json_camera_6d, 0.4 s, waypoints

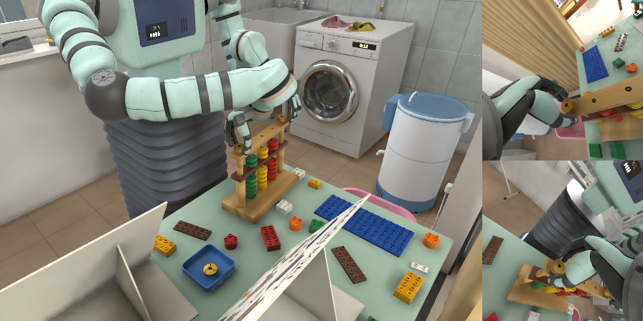R -4 -34 754, 3 83 56, -57 -44 69, 37, tips 13 14 105, 20 64 105, 6 64 105. L 111 -121 879, 2 84 55, -97 -11 21, 38, tips 12 -14 105, 20 -64 105, 6 -64 105. Base. Camera 1320, -3 -83 -55
{"right": {"position": [-0.004, -0.034, 0.754], "rotation": [-0.818, 0.341, -0.464, -0.575, -0.441, 0.690], "gripper": 0.037, "thumb": [0.013, 0.014, 0.105], "index": [0.020, 0.064, 0.105], "middle": [0.006, 0.064, 0.105]}, "left": {"position": [0.111, -0.121, 0.879], "rotation": [-0.236, 0.537, -0.810, -0.971, -0.114, 0.208], "gripper": 0.038, "thumb": [0.012, -0.014, 0.105], "index": [0.020, -0.064, 0.105], "middle": [0.006, -0.064, 0.105]}, "base": [0.000, 0.000, 0.000]}

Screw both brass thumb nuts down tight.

{"right": {"position": [-0.002, -0.034, 0.754], "rotation": [-0.815, 0.342, -0.468, -0.579, -0.437, 0.688], "gripper": 0.033, "thumb": [0.013, 0.017, 0.105], "index": [0.020, 0.061, 0.105], "middle": [0.006, 0.061, 0.105]}, "left": {"position": [0.111, -0.121, 0.880], "rotation": [-0.238, 0.544, -0.804, -0.971, -0.111, 0.213], "gripper": 0.033, "thumb": [0.012, -0.018, 0.105], "index": [0.020, -0.061, 0.105], "middle": [0.006, -0.061, 0.105]}, "base": [0.000, 0.000, 0.000]}
